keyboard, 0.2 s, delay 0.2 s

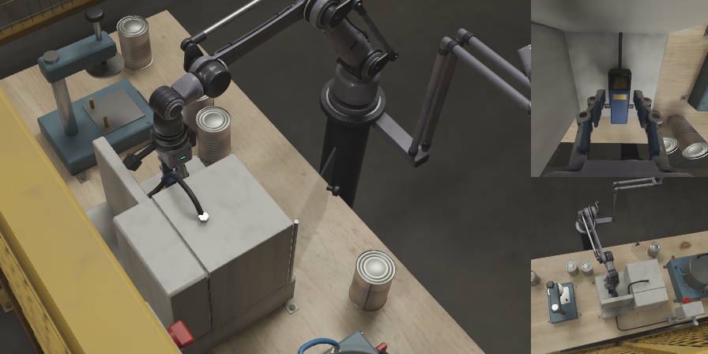R -147 1222 902, 0 100 0, -58 0 82, 48. Camera 1376, 2 80 60, 100 -3 0

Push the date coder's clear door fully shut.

> d1 r14
